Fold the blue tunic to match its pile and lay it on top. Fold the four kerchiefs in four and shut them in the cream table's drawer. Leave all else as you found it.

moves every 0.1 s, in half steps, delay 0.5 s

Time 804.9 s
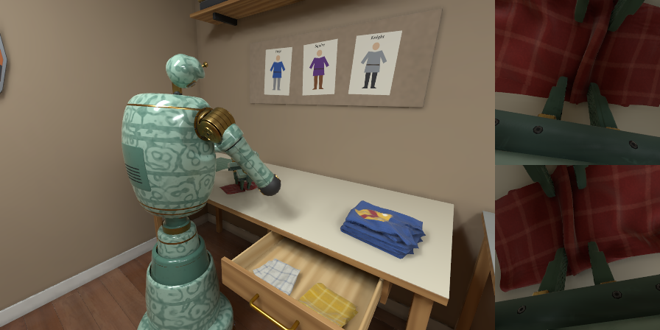C517 R494631561486592536592499538030e519591472 L485632581511596474408500461029e407578599

R500510500498500500494 L500510502500500500493
hold
R500508498500500502495 L500510502500500502496
hold
R500510500498500500495 L500510502502500500500
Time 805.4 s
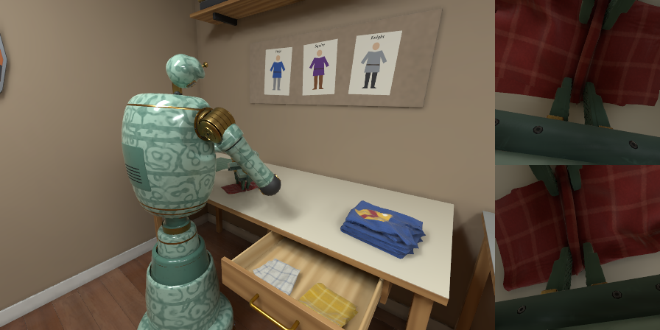C517 R494631561486593535592499539017e519591472 L485632580510596474408500462018e407578599

R500510500498500500495 L498508502
R500510500
L500510502
hold
hold
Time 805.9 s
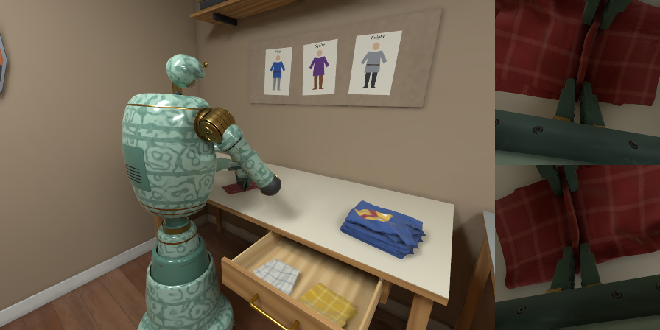C517 R493631561486592535592499539006e519591472 L485632580510596474408500462009e407578599

hold
hold
R500508498
hold
R502510500
L498508502
hold
L500510502
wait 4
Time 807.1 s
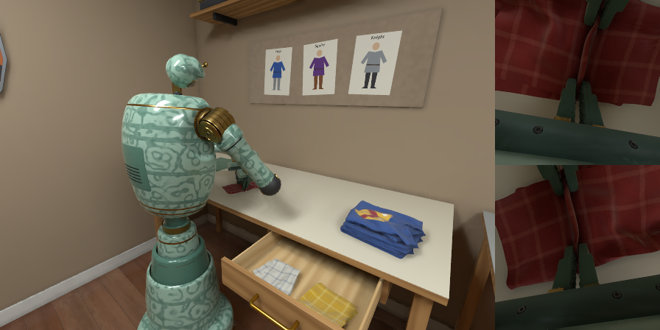C517 R493631561486592535592500539006e519591472 L485632580511596474408500462007e407578599

hold
hold
R500508500
hold
hold
L498508502
R502510498
L500510502
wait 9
L498508502
hold
L500510502
R500508500
hold
hold
R502510498
hold
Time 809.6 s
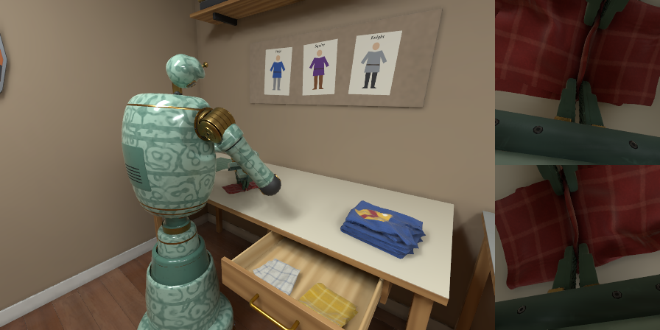C517 R493631561486592535592500539006e519591472 L485632580511596474408500462007e407578599

hold
hold
L498508502
hold
L500510502500500500495
hold
R500508500
hold
R502510498
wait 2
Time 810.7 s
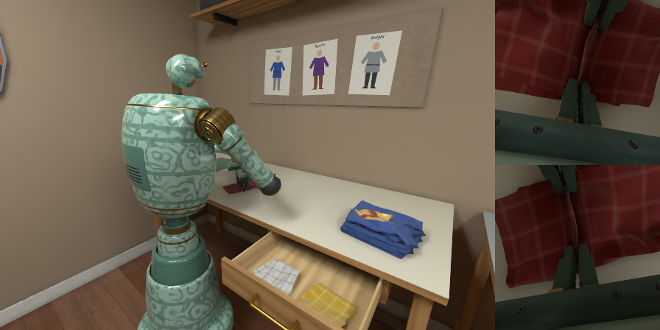C517 R493631561485592535592500539006e519591472 L485632580511596474408500462003e407578599

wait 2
R502502500 L497502504
R502496500 L497494504502498502500
R502484500 L499484504
R500474498498500500500 L497474504
R500470498 L497468504
R500470498 L499468504
R502470498 L500470502
R500470498 L498468502
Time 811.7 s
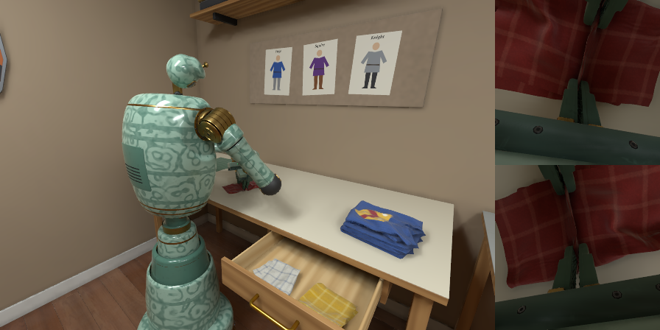C517 R494631561485593535592500539006e519591473 L485631581511596474408500461003e407578599

R500468498 L497468504
R500468498 L497470504
R500470498 L498468502
R500472498 L498470502
R500476498 L500476502
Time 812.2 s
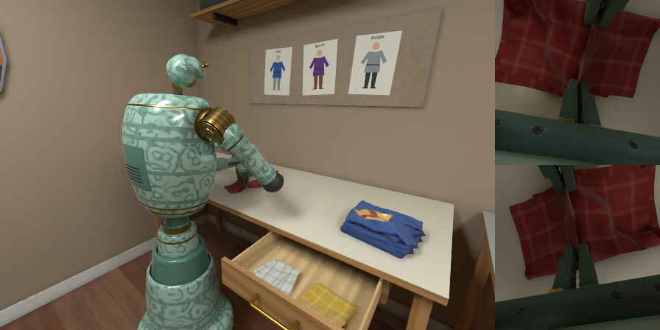C517 R494622561485593534592500539006e523587475 L485623581511596474408500461003e407573602

R500482498 L500482502
L498490502
hold
hold
R500498498498500500514
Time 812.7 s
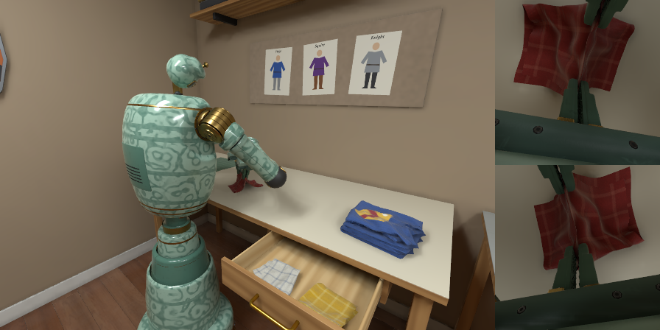C517 R494614561485593535592500539006e526584478 L485615581511596475408500461003e408569605

hold
hold
hold
R500500500500500500520
hold
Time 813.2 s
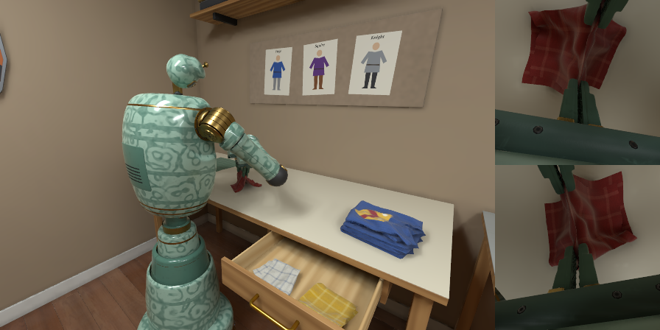C517 R494613561485593534592500539006e526583478 L485613581510596474408500461003e408568605

hold
hold
R497502504498500498505 L500498500496500499500
R495504507496500497514 L500498500494500497500
R492508511494500497500 L498496502491500495500
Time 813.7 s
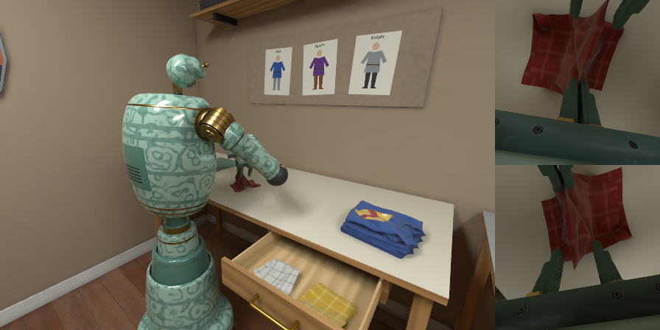C517 R494613561486593534592500539040e527583478 L485613581510596475408500461003e408568605

R492510515494500497508 L498494502487500494500
R492510517495500495500 L498496502485500494500
R490510517493500495500 L500498502485502494500
R492510517492500497500 L500496500489502494500
R492510517494500497500 L498496500491500495500
R492510515494500497500e484504526 L498496500490500497500
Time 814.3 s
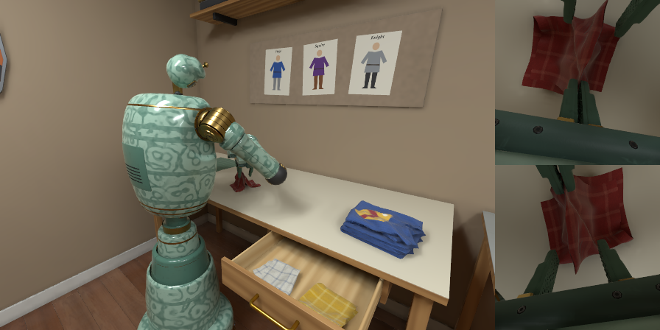C517 R493614563487594531592500539062e525582483 L485612581513594470408500461003e406569605

R492510515494500497500 L498496502490500497500
R494508513496500497500 L500498502492500497500
R497506510496500497500 L500498500494500497500
R497502506
hold
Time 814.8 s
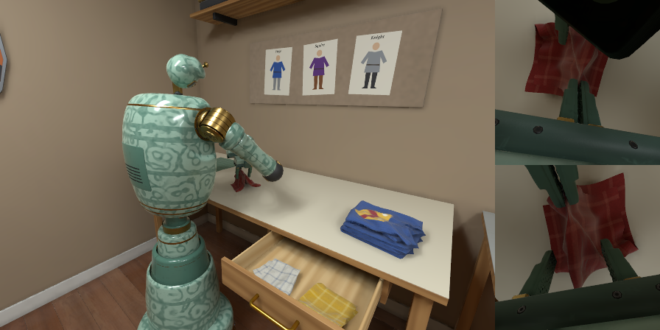C517 R491617568490596525592499539062e522582491 L485612582517589458408500462003e403571605

hold
hold
R498500498500500500490
hold
hold
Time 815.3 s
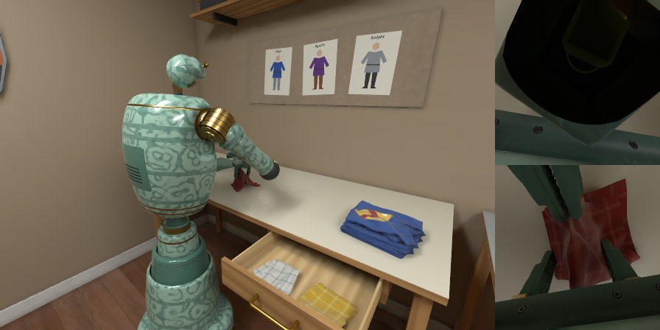C517 R489619571492597521592499539062e520582494 L485611582519587454408500462003e402572605

hold
R500498500500500500490
R498498500
hold
hold
R500500500500500500490
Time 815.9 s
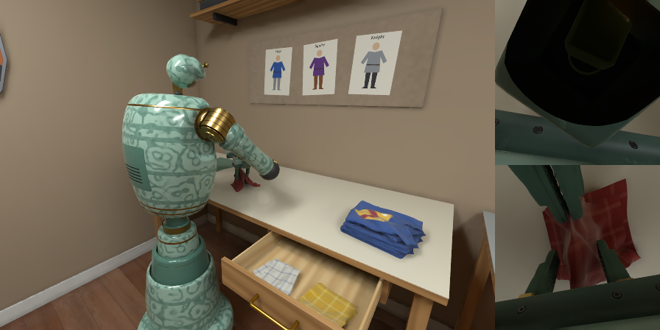C517 R489619571492597521592499539052e520582494 L485611582519587454408500462003e402572605

hold
R498500498
hold
hold
R500498500500500500490
hold
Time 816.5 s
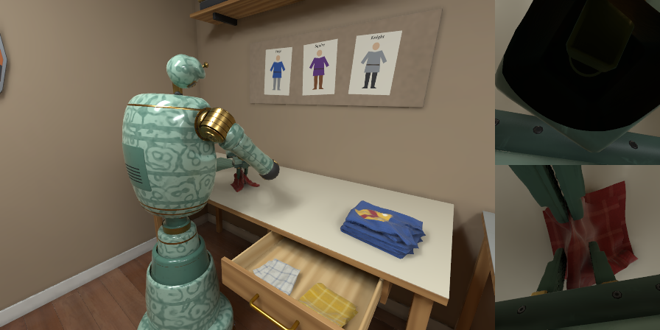C517 R489619571492597521592499539032e520582494 L485611582519587454408500462003e402572605

R498498500500500500497
hold
hold
R500500500502500500490
R498500498502500500490
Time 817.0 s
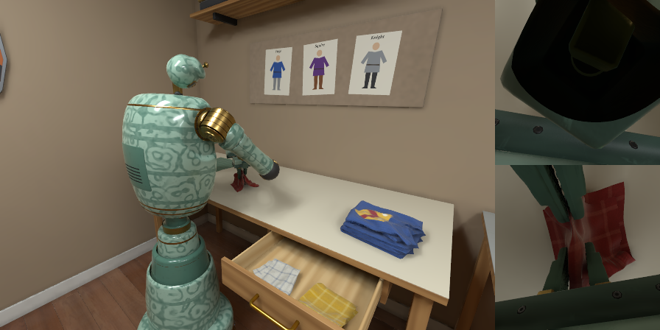C517 R489619571492597521592499539022e520582494 L485611582519587454408500462003e402572605

hold
hold
R500498500500500500495
R500498500500500500495
hold
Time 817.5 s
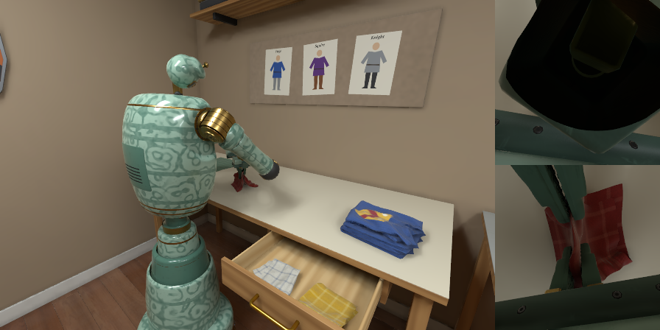C517 R489619571492597521592499539011e520582494 L485611582519587454408500462003e402572605

hold
hold
hold
R498500498
hold
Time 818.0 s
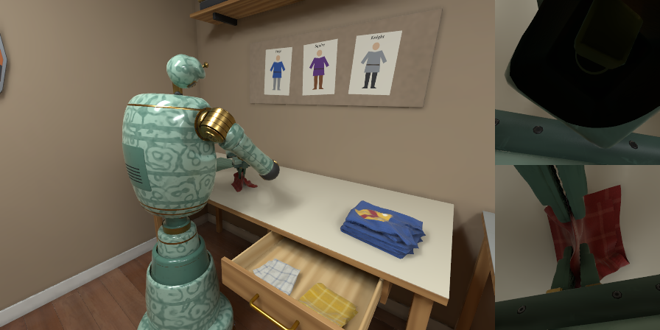C517 R489619570492597522592499539009e520582494 L485611582519587454408500462003e402572605

hold
hold
R500498500500500500503
hold
R500498500500500500512
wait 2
R498500500
hold
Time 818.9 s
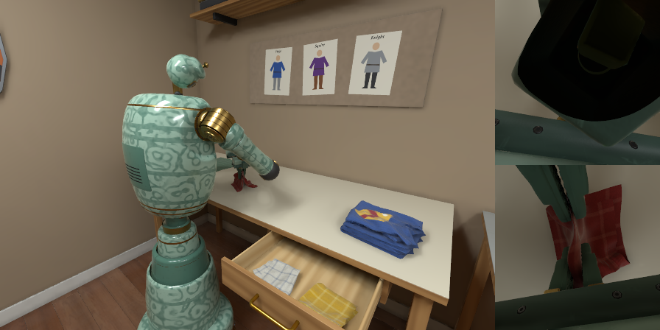C517 R489619570492597521592499539012e520582494 L485611582519587454408500462003e402572605

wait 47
R500498502 L498498500496500499500
R499496506502500502500 L498498502492500497500
R497496508504502503500 L498498502493500495500
R497496508504502503500 L500498502493498495500
hold
L500500500498500500500
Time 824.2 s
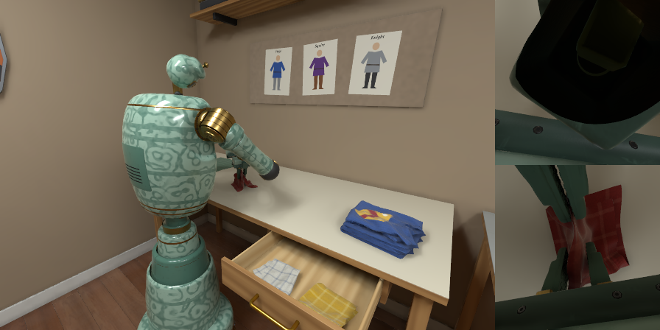C517 R489619571492597521592499539024e520582494 L485611582519586453408500462003e402572605

hold
hold
R498498500500500500490
R498500500500500500490
R500500500
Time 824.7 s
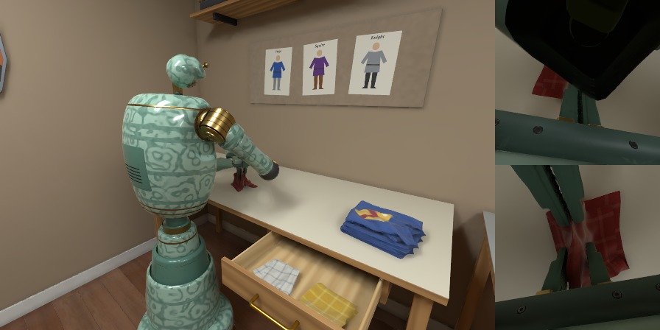C517 R488618572490597523593500538024e520582494 L485611582522583449408500461003e401573605

hold
R500498498500500500494
hold
hold
R498500500500500500495
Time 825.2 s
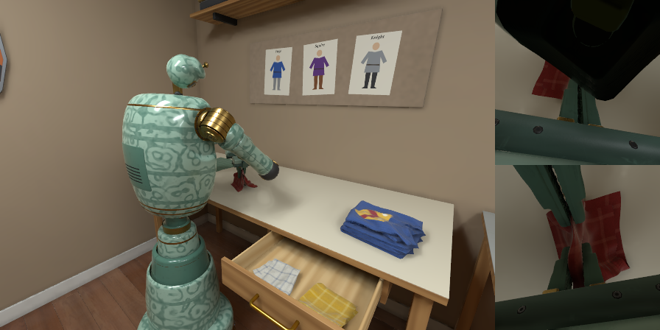C517 R488618572490597523593500538014e520582494 L485611582522583448408500461003e401573605

R498500500500500500495
hold
R500498500
hold
hold
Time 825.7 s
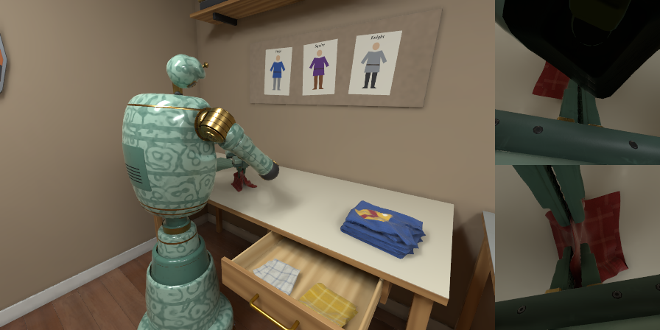C517 R488618572490597523593500538008e520582494 L485611582522583448408500461003e401573605

hold
hold
R500500498500500500516
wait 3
R498498500500500500524
hold
hold
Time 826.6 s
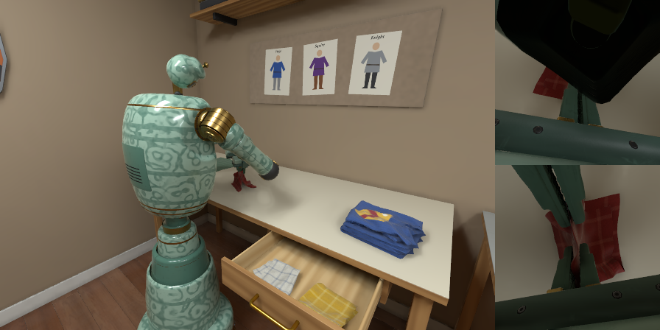C517 R488618572490597523593500538018e520582494 L485611582522583448408500461003e401573605

hold
hold
hold
R500498502
R499498504 L498498498502500500500
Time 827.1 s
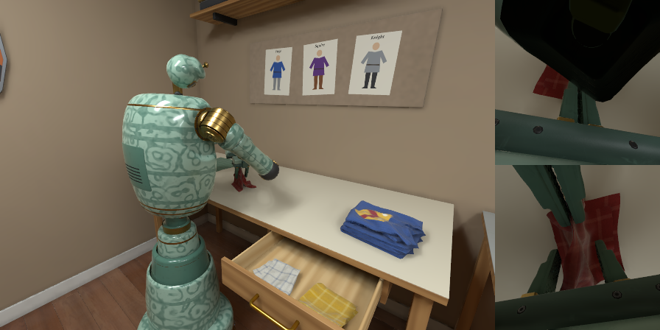C517 R488618572490597523593501538048e520582494 L485611582522583448408500461003e401573605

R497496508500498498500
R497496510 L500498500502500502500
R497496510 L500500500502500502500
R497496508 L498500498504500501500
R497496506
R497498506
hold
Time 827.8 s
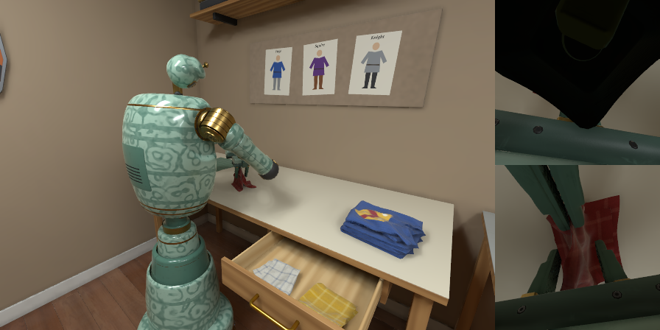C517 R488618573490597523592500538048e519582496 L485611582522583449408500461003e401573605

hold
hold
R500498498 L500498498504500503500
R501500496 L500500498508500503500
R503502494502500500500 L500502498509500505500
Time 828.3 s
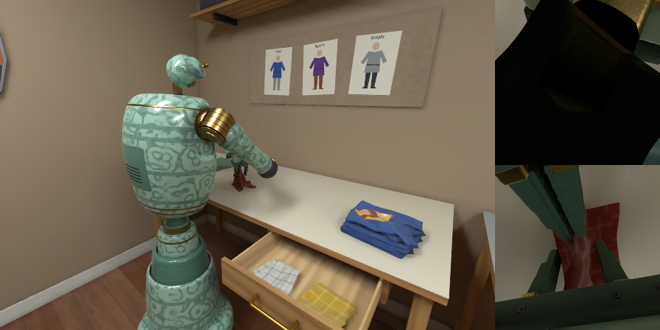C517 R487617576491597523592500539048e518581498 L484611582521585451408500461003e401573605

R501504494504500501500 L500502500513500506500
R501504494504500503500 L500502500515500506500
R501504492504500503500 L500502498513500506500
R501502492 L500502498513500506500
R503502494504500501500 L500502500513500506500
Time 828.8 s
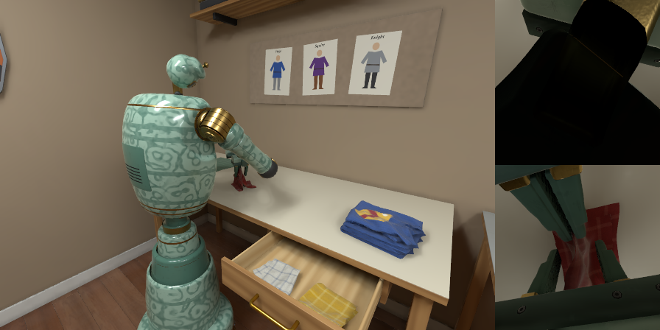C517 R488618575491597524592499539048e519582497 L485611582519587455408500461003e402572605

R501502494 L500502500511502506500
R501502496502500502500 L500500498508502503500
R500500498
hold
hold
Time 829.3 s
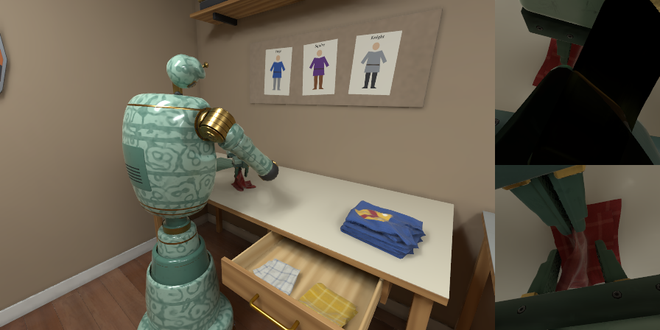C517 R488619574489596527592499539048e519583493 L485612582514593467408500461003e405569606

R500500500503500494500
R502498500505500491500
R502498500506500487500 L498498500498498500500
R502498502506500483500
R502496502509500481500 L500498500496500497500
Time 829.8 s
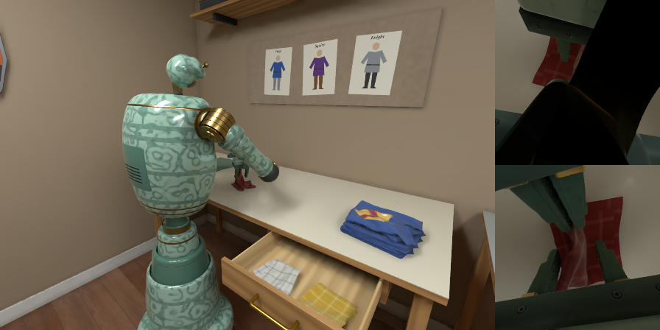C517 R488619573488595528592500539048e519584492 L485612582512595470408500462003e407569606

R502496500509500479497
R502498500509500479500 L498498498496500499500
R502496502509500481495
R502496502509500481500 L500498500498500498500
R502496502509500481496 L500496500496500497500
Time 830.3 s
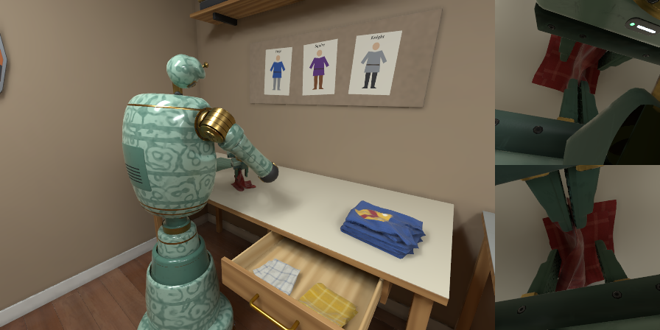C517 R489619574499594533591487538048e519584492 L485612582513594469408500461003e406569606

R502496502509500481500
R502496500507500481500 L500498500498500500500
R502496500506500485500 L500498500498500500500
R500498500506500489500
hold
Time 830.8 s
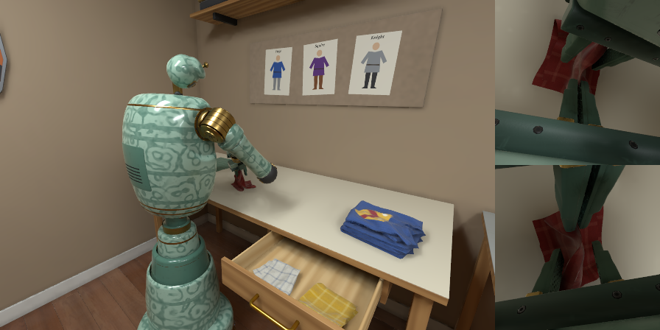C517 R490618574518589542587465536036e517586492 L485612582514593466408500461003e405569606

R500498500500500498497
R500498500
hold
hold
hold
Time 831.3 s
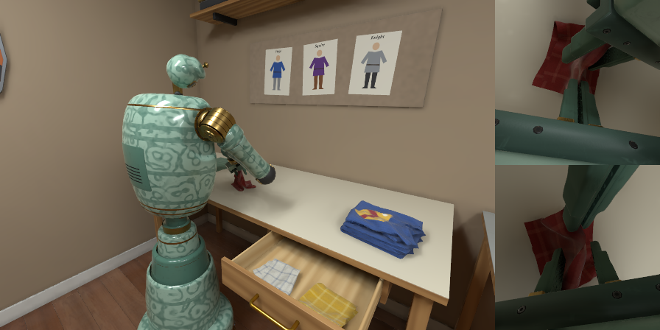C517 R490617574529584546582453534036e516587493 L485612582515592464408500461003e405569606

R500500498500500500494
hold
hold
hold
R498498500500500500494
hold
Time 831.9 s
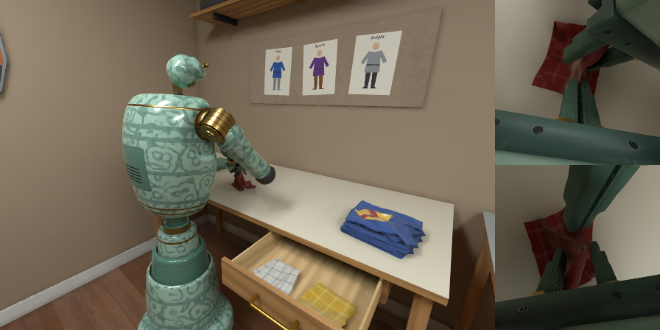C517 R490617575530584546581453534027e516587493 L485612582515592464408499461003e405569606

hold
hold
hold
hold
hold
hold
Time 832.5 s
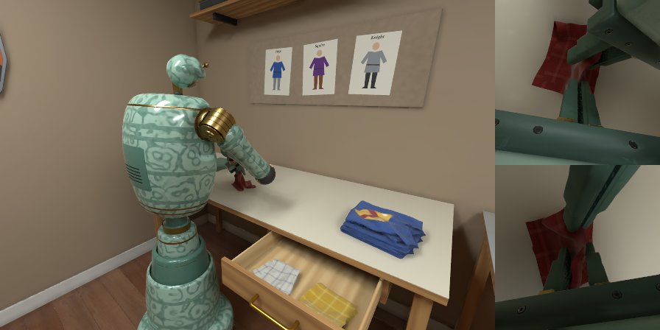C517 R490617574529584546581453534021e516587493 L485612582515592464408499461003e405569606

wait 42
R500498500500500500493
hold
hold
hold
R500500498500500500495
hold
hold
hold
R498498500500500500497
hold
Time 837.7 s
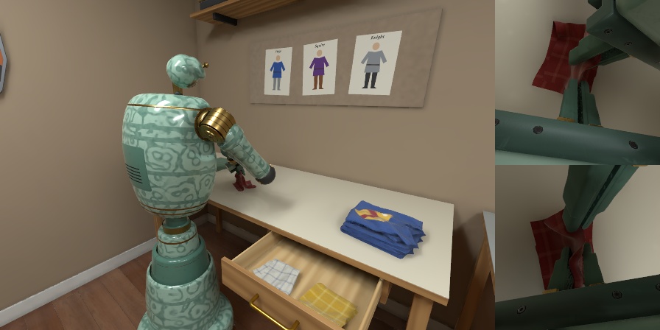C517 R490617575529584546581453534014e516587493 L485612582515592464408499461003e405569606

hold
hold
L500498500
R498500500500500498490
hold
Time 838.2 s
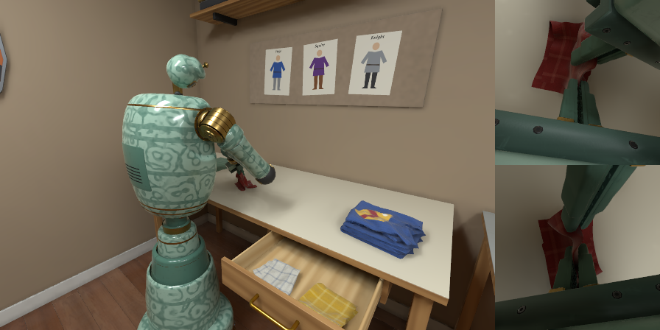C517 R490617574529584546582453534005e516587493 L485612582514592464408500461003e405569606

R496500497500498500500 L502496500498498498500
hold
hold
hold
hold
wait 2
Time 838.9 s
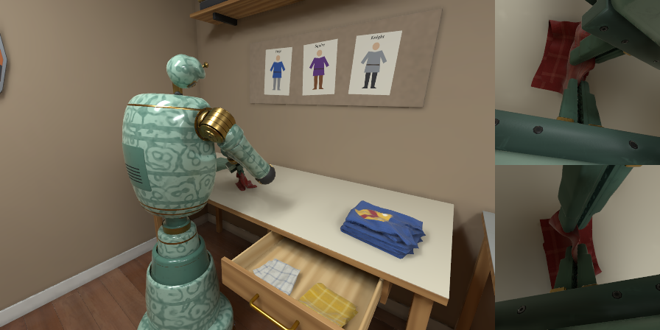C517 R491617575530584546582453533003e516587493 L485612582515592464408500462003e405570606

L500498500500500500500
hold
L500498500
hold
L500498500500498500510
L502498500500498500509
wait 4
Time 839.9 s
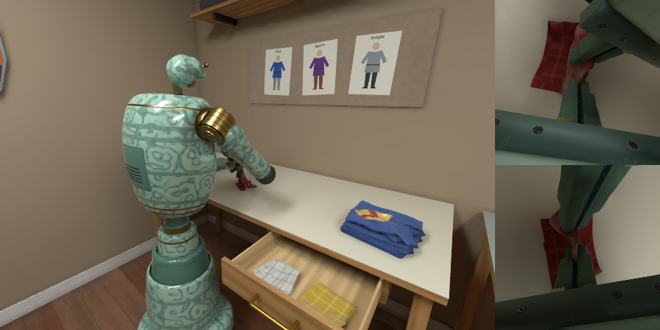C517 R490617575529584546582453534003e516587493 L484612582515592464408500462012e404570606

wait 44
L498500500500500500512
hold
hold
L500498498
hold
hold
R498498500498500502500 L499492506
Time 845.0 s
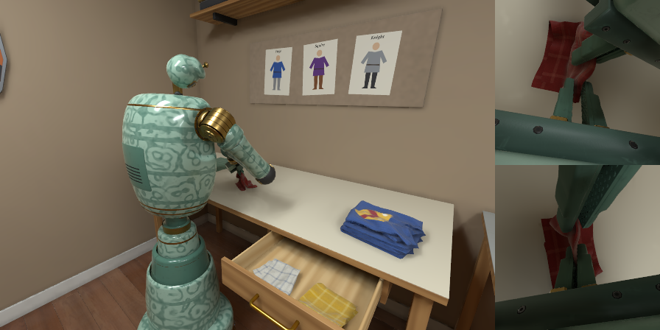C517 R490617574529584546581453534003e516587493 L484612582515592464408500461025e404570606

R498498498495500505500 L498486512498500500507
R496494497492502511500 L495482520496500499500
R497488495490502513500 L491480523496500497506
R493482493490502515500 L488478527
R489478492490502517500 L488478527498500500503
R487476490489500519500 L488480527
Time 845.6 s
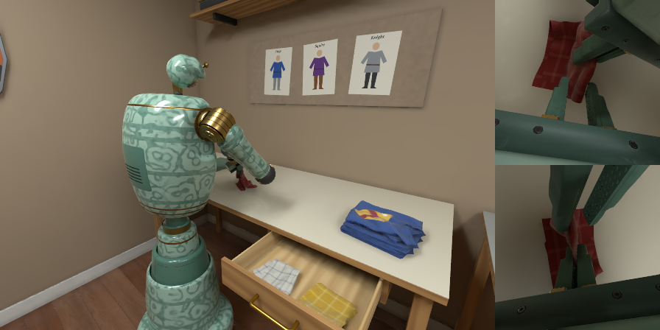C517 R490617574528585544582455535003e516587493 L484610583515592464408500461030e404569607

R487474490489500519500 L488480527498500500504
R490472488490502517500 L488480529
R488472488490502517500 L488480529498500500503
R488472486490500517500 L488482527
R488472484490500515500 L488482529500500498503
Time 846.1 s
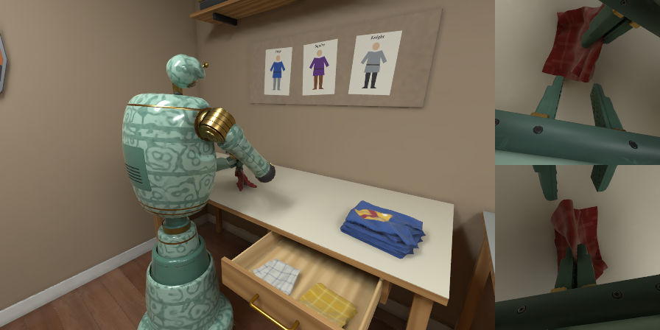C517 R488612573515592536588471537003e516585495 L482605590516591461408500461039e401565610

R488472484490500515500 L488482529
R488472486490500515500 L486482526498500500500
R490476488492500511500 L489486523
R493484491495500507500 L494490515
R497492495497500506500 L497494508
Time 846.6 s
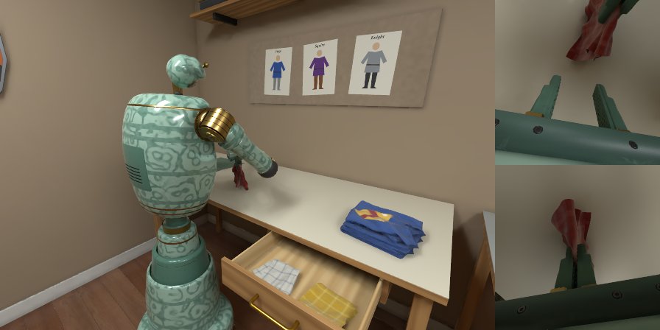C517 R485605569501596527592489539003e520580498 L478600598517590460408500461049e398562612

R498496498
hold
hold
hold
hold
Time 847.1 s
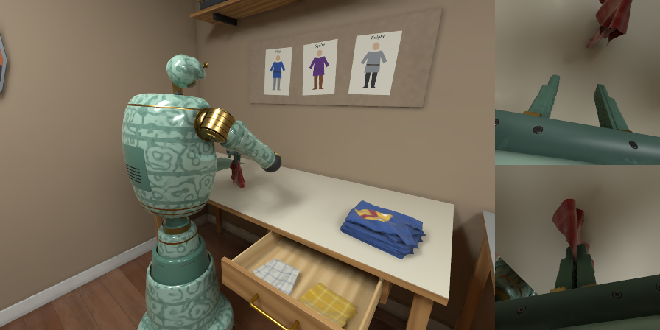C517 R482599566492597521592499539003e523575500 L476597604517590459408500461049e396559614

hold
hold
hold
hold
hold
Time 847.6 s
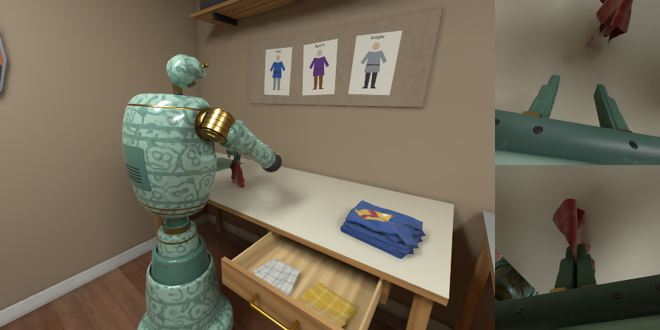C517 R482599566491597521592500539003e523575500 L476597604517590459408500461049e396559614

hold
L495506495496500497506
L487514492494500497516
L479524489490500497500
L478530487487500494510
L476534484487500494500
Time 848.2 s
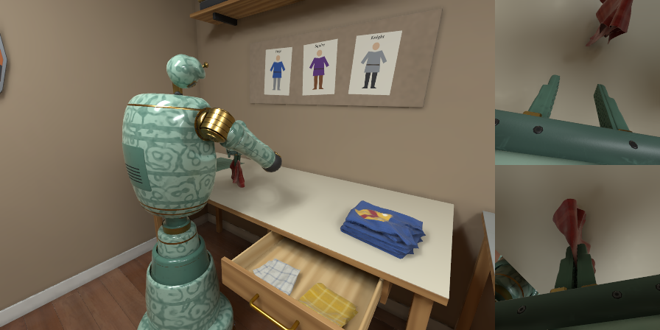C517 R482599566491597521592500539003e523575500 L476597604517590459408500461049e396559614

L476532486487500494505
L480526487489500494500
L485518492492500497500
L493510495
hold
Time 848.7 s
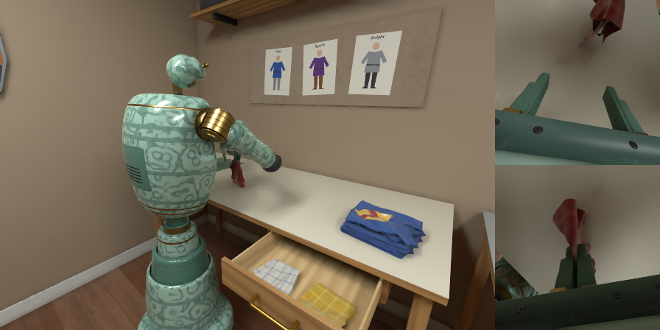C517 R482599566491597521592500539003e523575500 L473602602520586453408500461075e391564613

hold
hold
R494504497 L497500495
R490508497 L493502493
R485512494500502500500 L489504490
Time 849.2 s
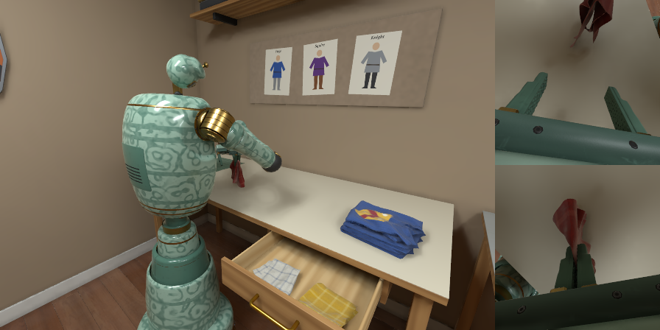C517 R482599566491597521592500539003e523575500 L468608599523581446408500461080e385569611

R481514491 L486504488
R477514489e486516496 L482506485
R475510488e486516498 L480506485
R475508488 L480504485
R473506488 L480506483
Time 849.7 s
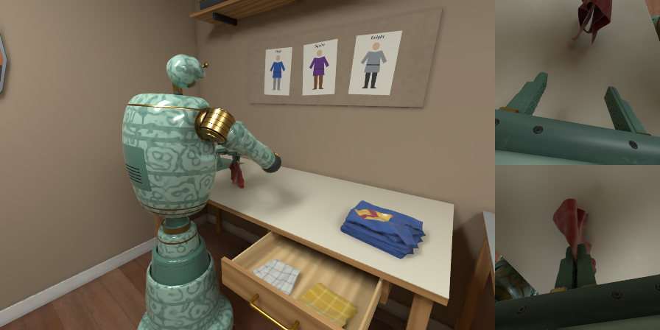C517 R481601566492597521592500539003e523576500 L467609598522581446408500461080e385569611

R473504490 L480506483
R475504490 L478506485
R481504491 L482504487
R485502492 L489502490
L495502495
